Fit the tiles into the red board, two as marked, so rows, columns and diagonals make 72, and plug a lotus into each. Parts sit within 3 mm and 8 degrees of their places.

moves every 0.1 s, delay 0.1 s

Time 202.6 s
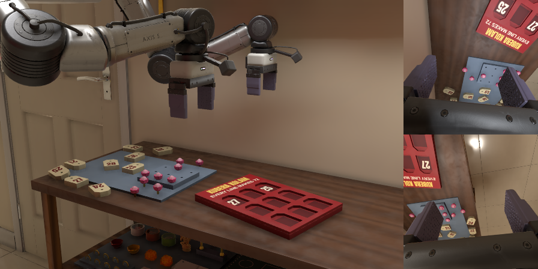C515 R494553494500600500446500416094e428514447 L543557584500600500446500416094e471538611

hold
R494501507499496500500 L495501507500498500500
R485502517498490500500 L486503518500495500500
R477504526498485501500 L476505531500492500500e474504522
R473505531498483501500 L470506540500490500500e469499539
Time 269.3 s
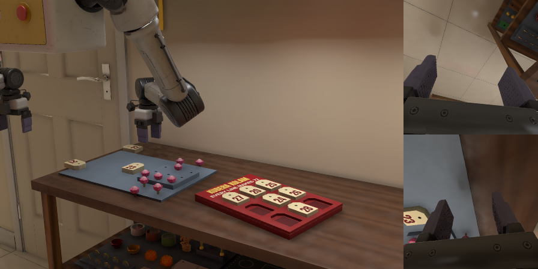C515 R450608641500600499553501585060e485561564 L334598638500600500594500467094e298557565

R466502541501498500500
R468505538501497500500
R475509530
R484511521500499500500
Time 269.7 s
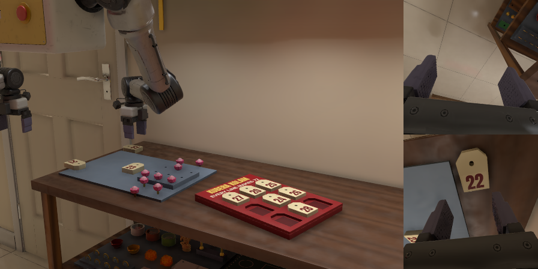C515 R435609658500600500550500587060e469556581 L334598638500600500594500467094e298557565

R493508510
hold
hold
hold
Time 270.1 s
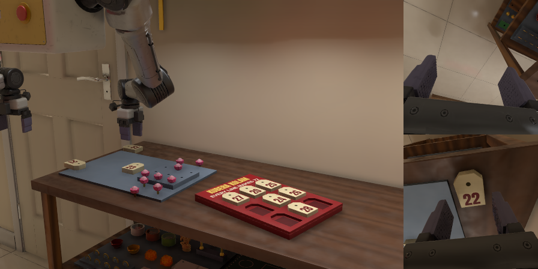C515 R432612662500600500549501587060e463552587 L334598638500600500594500467094e298557565

hold
hold
R499512500
R499523500
R499523500
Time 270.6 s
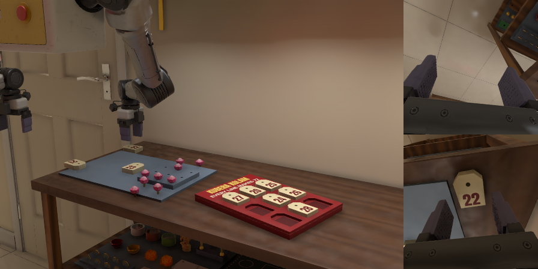C515 R432614662500600500549500587060e462552587 L334598638500600500594500467094e298557565

R500518500501500500479
R500511501
R500505500
R500501500
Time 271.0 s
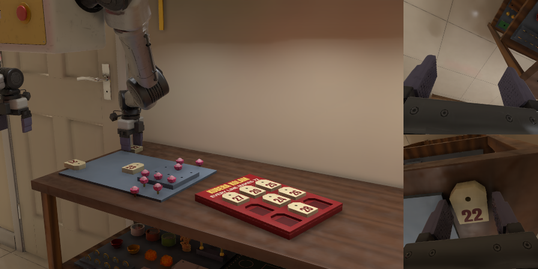C515 R432622662500600500549500587060e458552588 L334598638500600500594500467094e298557565

hold
hold
hold
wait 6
R500487499
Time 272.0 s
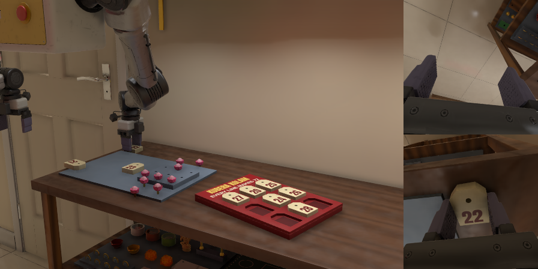C515 R432622662500600500549500587047e458552588 L334598638500600500594500467094e298557565

R502472497500501500500
R508463488
R515463478499502500500
R523475466499503500500
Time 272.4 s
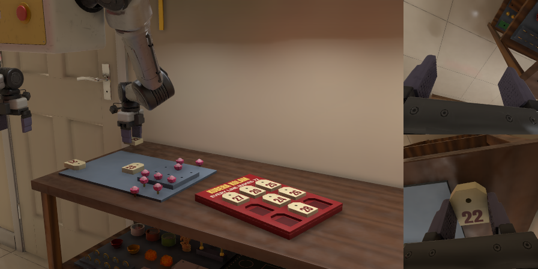C515 R433612660500600501550499586047e465554584 L334598638500600500594500467094e298557565

R528489458
R530498453499502500500
R531500453499503500500
R531501454500503500500
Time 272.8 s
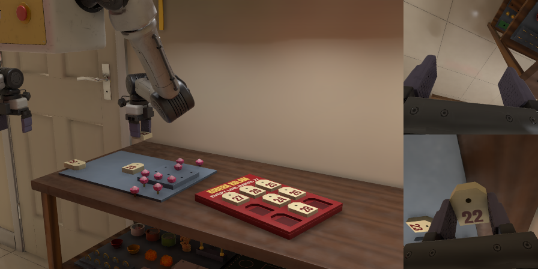C515 R445605643500600500553500585047e479561569 L334598638500600500594500467094e298557565

R531501455500502500500
R530501454499502500500
R530500455499503500500
R530500455
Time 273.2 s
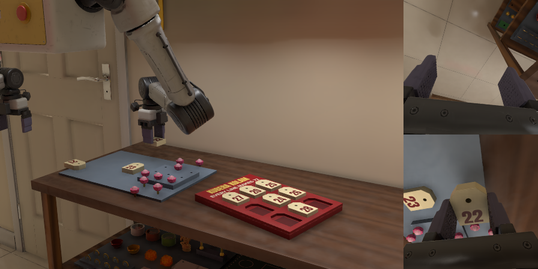C515 R460605621500600500557500582047e495563544 L334598638500600500594500467094e298557565

R531500455500502500500
R531501455500503500500
R530501455
R530500455500502501500
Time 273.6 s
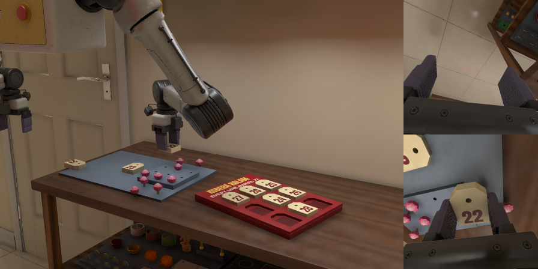C515 R474605601500600501560500580047e507558523 L334598638500600500594500467094e298557565

R531500455500503500500
R530500455499503500500
R530500455499502500500
R530500456500502500500
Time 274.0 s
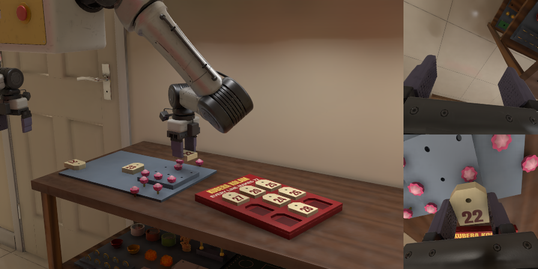C515 R488605582500600500563500578047e516546503 L334598638500600500594500467094e298557565

R531500455500503500500
R530500455
R530500455500502500500
R531500456500503500500
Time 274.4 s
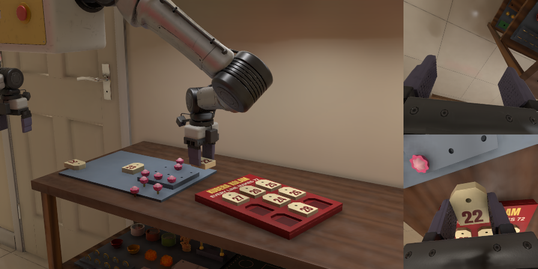C515 R502605562500600500566500576047e523528486 L334598638500600500594500467094e298557565

R531500456500503500500
R530500455500502500500
R530500455500502500500
R530501455500503500500
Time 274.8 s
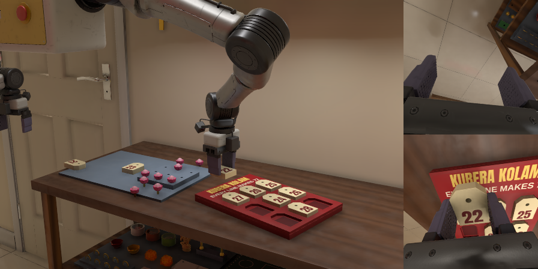C515 R514605545500600501568500573047e528511480 L334598638500600500594500467094e298557565

R531504455499503500500
R529511458499502500500
R526517462500502500500
R520519470
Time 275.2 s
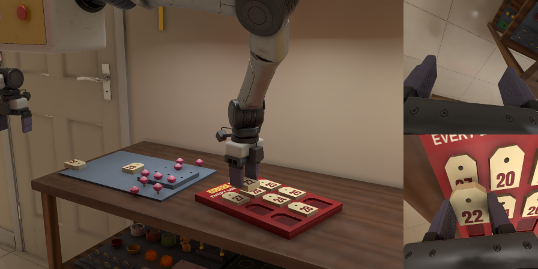C515 R527608526500600500571500571047e531495479 L334598638500600500594500467094e298557565

R514517479500501500500
R506510490
R501503497
R500500500
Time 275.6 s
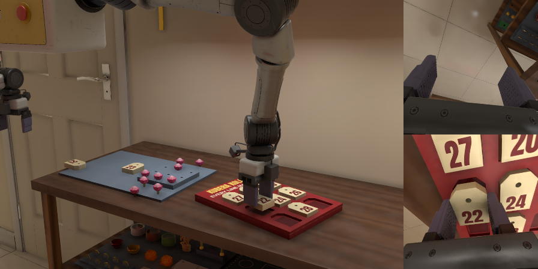C515 R534614516499600500572500569047e531496478 L334598638500600500594500467094e298557565

hold
hold
hold
R500500501
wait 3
R500504501
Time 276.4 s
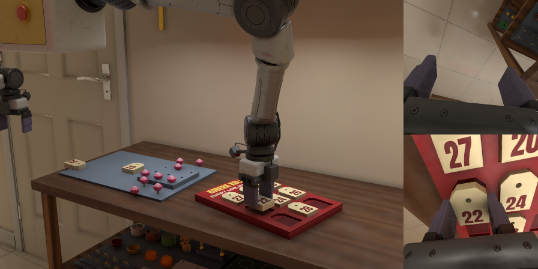C515 R534614516499600500572500569047e531496478 L334598638500600500594500467094e298557565

R500509501
R500510500
R500509500500500499510
R500506500500500499508
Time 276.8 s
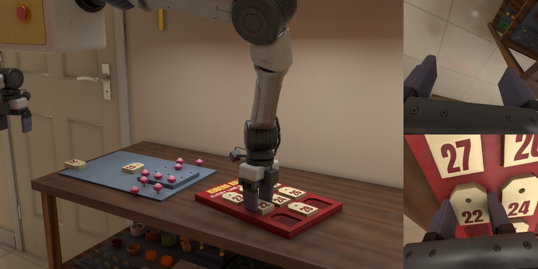C515 R534618516499600500572500569047e530499477 L334598638500600500594500467094e298557565

R500503500
hold
hold
hold
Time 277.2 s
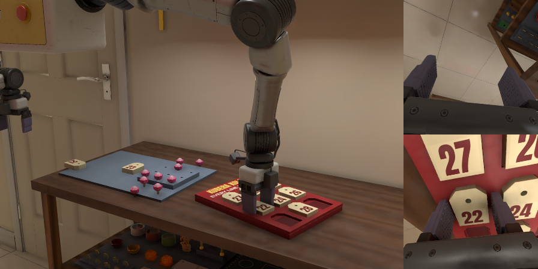C515 R534619516500600500572500569056e529501477 L334598638500600500594500467094e298557565

hold
hold
R498487501500498500500
R495474504500495500505
R485472516500488500500
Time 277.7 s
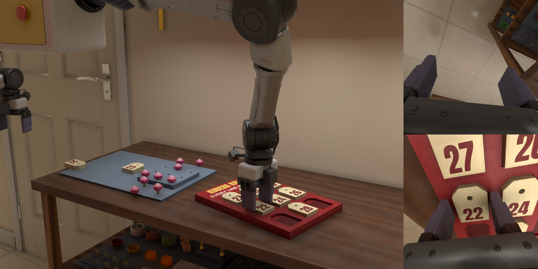C515 R533615517500600500570500571055e530499477 L334598638500600500594500467094e298557565

R472478528500481500500
R463489535500478501500
R461497537500477501500
R461500537500477500500
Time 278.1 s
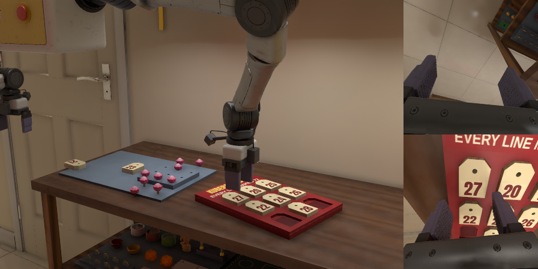C515 R518608531500600500544500590060e530500478 L334598638500600500594500467094e298557565

R461500537500478500500
R460500538500478500500
R460500538500478500500
R461500538501478500500
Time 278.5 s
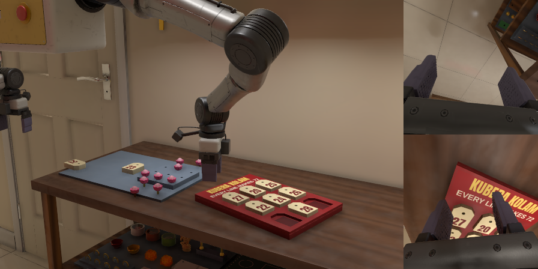C515 R503607545500600500515500599060e526514480 L334598638500600500594500467094e298557565

R461501537500478500500
R461501537500478500500e483547525
R461500538500478500500
R461500537500478500500
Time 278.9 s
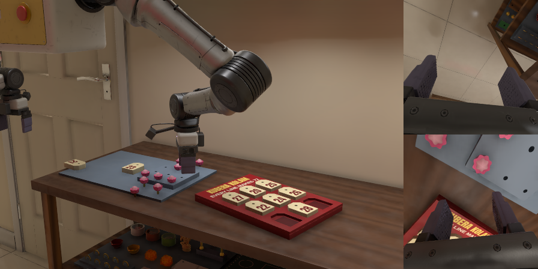C515 R483608563500600500477500597060e518540492 L334598638500600500594500467094e298557565

R461500537500478500500
R461500537500478500500
R461500537500478501500
R462500538500478500500
